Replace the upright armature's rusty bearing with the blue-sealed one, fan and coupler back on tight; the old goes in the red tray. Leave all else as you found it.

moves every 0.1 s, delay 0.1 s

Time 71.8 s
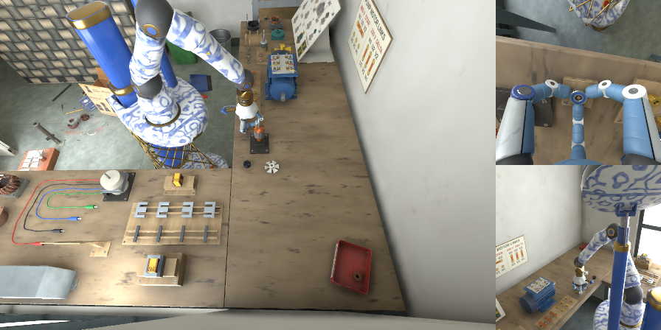C559 R489702419500600500537500593023t500480633i517510632m483509632e436578408

R500502500t500501499i497498498m503499498
hold
hold
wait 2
R500497500
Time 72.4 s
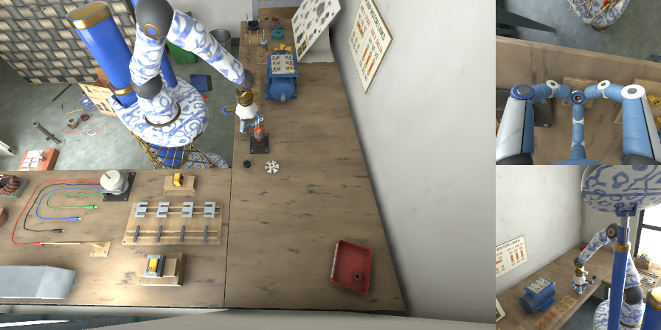C559 R489702419500600500537500593022t500480632i516509632m484509632e436578408

R500493500
R500491500t500501499i498499499m502499499
R500490500
R500483500
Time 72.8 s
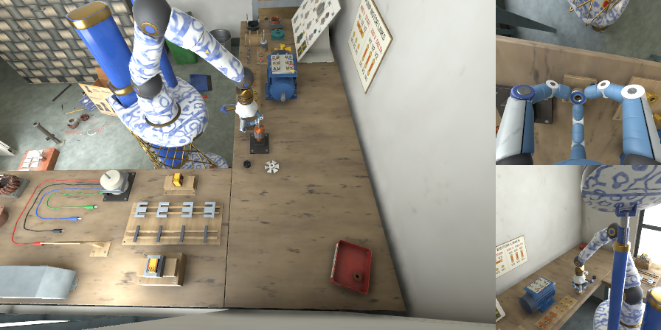C559 R489699419500600500537500593022t500480632i517509632m484509632e434577409

R499474499500500499500
R499463500499500493500
R499454500498501487500
R498450500498500483500
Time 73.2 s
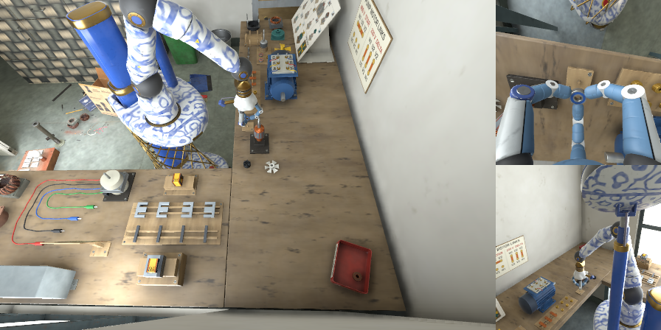C559 R489688419505600499537499593022t500480632i517509632m484509632e425571413

R499450499498500483500
R502452493498500490500
R508455485499500498500
R516467473502500508500
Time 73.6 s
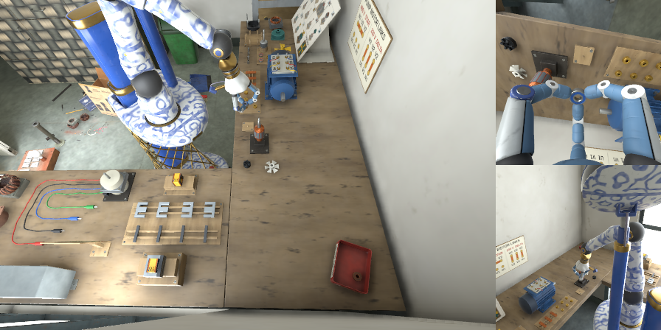C559 R489666418527596496537494593022t500480632i517509632m484509632e404564432

R522480462503500515500
R525493456503500517500
R522503460502500516500
R514512473501500511500
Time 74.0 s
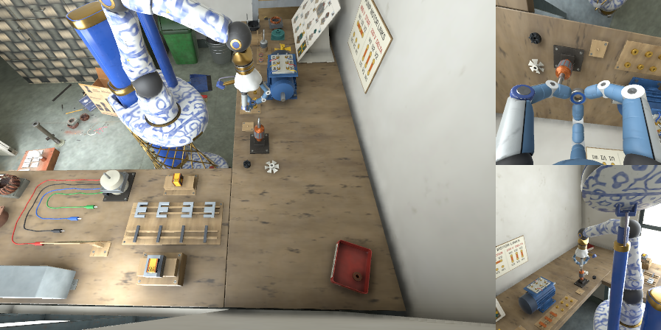C559 R497655404510599499537497593022t500480632i517509632m484509632e414567416

R507516486500501505500
R502512496
R500507499
R500504499
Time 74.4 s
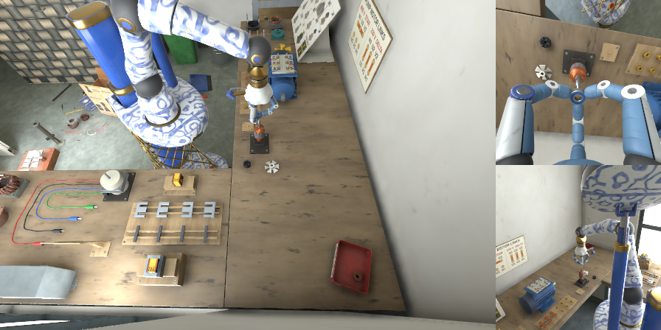C559 R501660396500600501538500593022t500480632i517509632m484509632e424573406

hold
R500500500
hold
hold
R500503501
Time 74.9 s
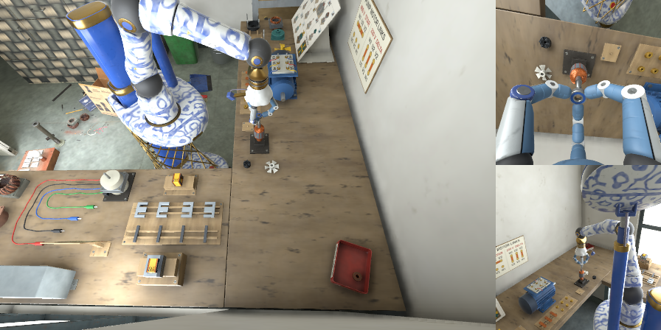C559 R501661396500600500538500593022t500480632i517509632m484509632e424573406

R499506502
R500509501
R500509500
R500508500
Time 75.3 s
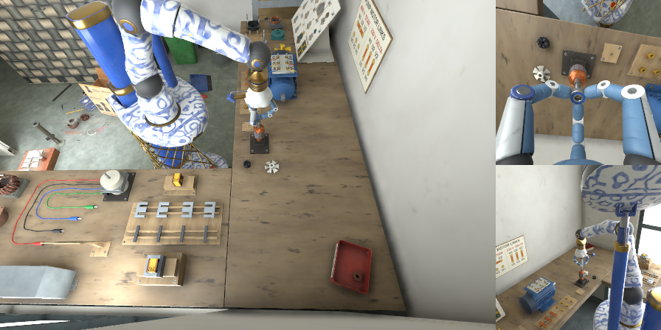C559 R501664397500600500538500593022t500480632i517509632m484509632e425573405

R500506500
R499505500
R499504500
R500502500
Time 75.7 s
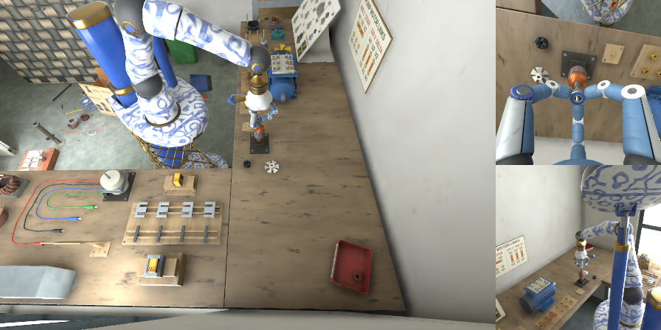C559 R501667397500600500538500593022t500480632i516509632m484509632e426574405

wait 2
Rt500500501i499499500m501499500
Rt500494506i505503506m495502506
Rt500476515i522513516m478512516
Rt500458516i539523517m461523517
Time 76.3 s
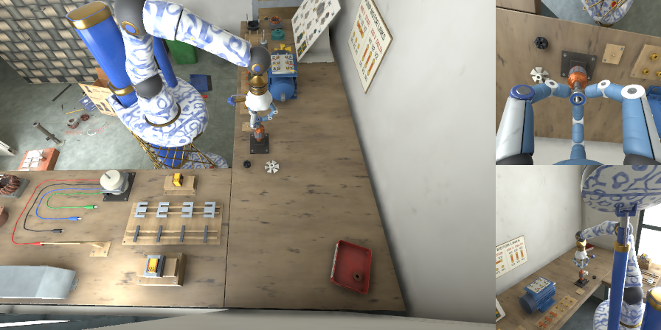C559 R501667397500600500538500593028t500477636i519510635m481510635e426574405

Rt500451508i547527508m453528508
Rt500462500i532519500m468520500
Ri517510497m482511497
Rt500491499i508505498m492505498
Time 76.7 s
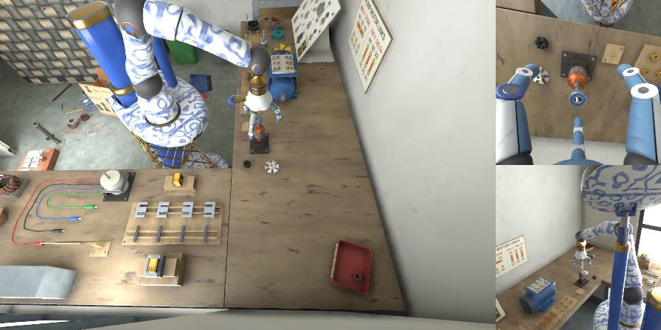C559 R501667397500600500538500593135t500424648i565537648m435538648e426574405

hold
Rt500501500i500500499m499500499
R500494499t500513500i494496500m506497500
R500486499i490494500m510494500
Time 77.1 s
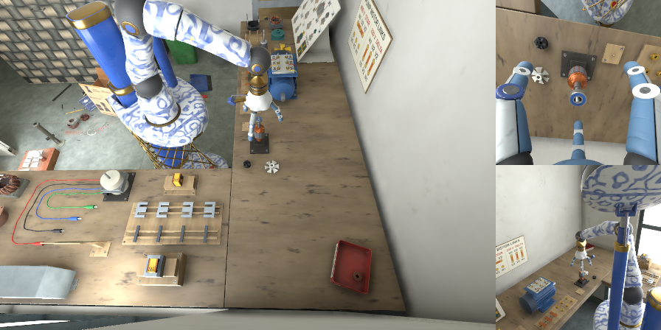C559 R501667397500600500538500593142t500420647i569540647m430540647e426574405

R500481499t500510499i490495499m509494499
R500481499t500506499i491495499m509495499
R500487499t500505500i491495500m509495500
R500494500t500505500i495497500m509495500
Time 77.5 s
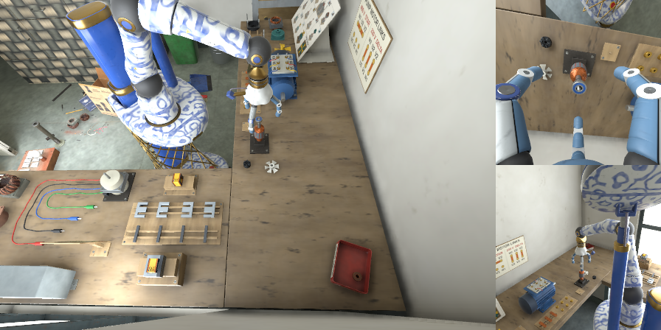C559 R501660396500600500538500593119t500433647i558534647m441534647e424573406

Rt500505500i495497500m505497500
Rt500505500i499499500m501499500
Rt500510501i480488499m519489499
Rt500498500i498499500m501499500
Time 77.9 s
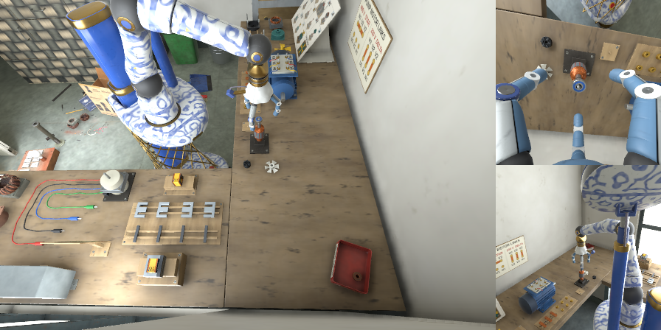C559 R501659396500600500538500593103t500440647i552530647m449530647e424573406

Rt500500499
Rt500513499i489494500m511494500
Rt500532501i485491503m516491503
Rt500524503
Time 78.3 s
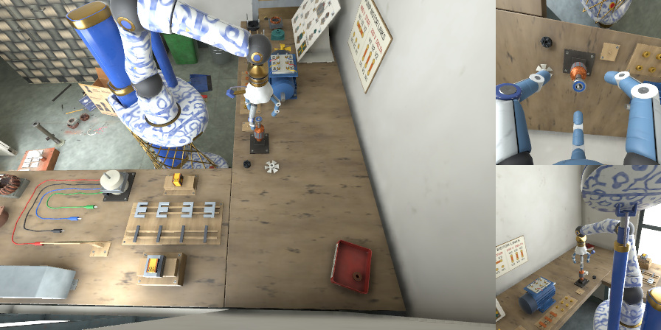C559 R501659396500600500538500593081t500450647i542524647m458524647e424573406

R500500500t500523502i486492502m515492502
Rt500522498i483490499m517490499
Ri482490498m518490498
Ri484491497m515491497
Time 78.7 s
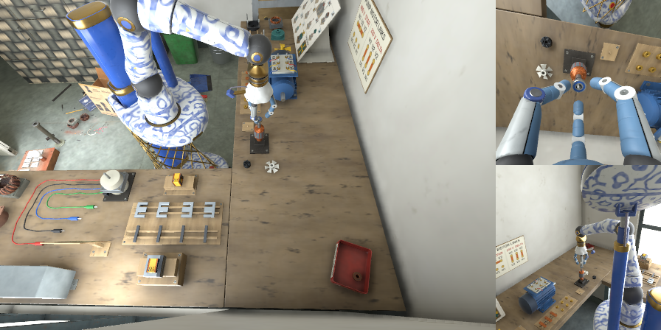C559 R501659396500600500538500593031t500482648i523513649m478513649e424573406

hold
Rt500501500
hold
hold
hold
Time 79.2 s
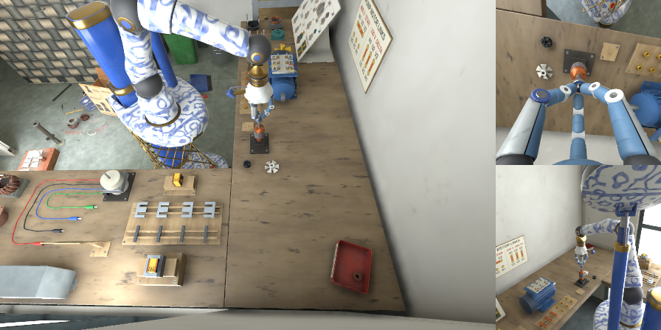C559 R501659396500600500538500593008t500488647i510506647m490506647e424573406

R500502500t500498500i502501500m498501500
R500505500
R500506500
R500506500
R499506500
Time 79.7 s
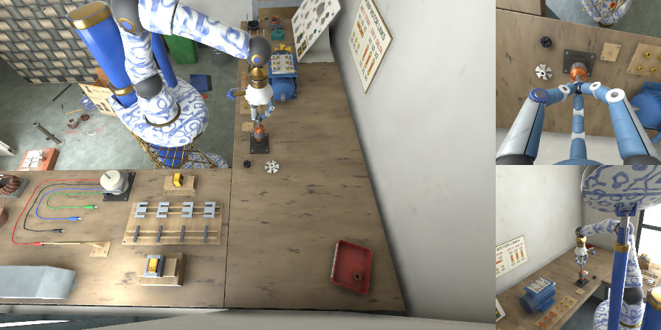C559 R501661396500600500538500593011t500486647i512507647m488507647e424573406

R500506500
R500508500
R500510499
R500512499
